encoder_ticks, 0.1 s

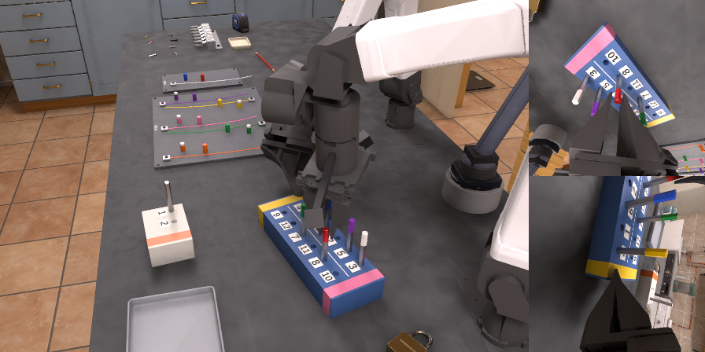R joints 37 10 140 -25 67 75, 321 31 48, 36 76 -53, 23 48 85, 0. L joints 27 -3 111 72 81 -89, 294 199 99, -8 -13 -99, 90 -44 -1, 15. Camera 377 737 555, 1 -83 -56, -100 1 -2
2472,2163,3644,1763,2813,2898,0,2358,2014,3316,2868,2973,1040,15

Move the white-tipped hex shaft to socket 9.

2472,2163,3644,1763,2813,2898,0,2358,2005,3278,2906,2973,1081,15
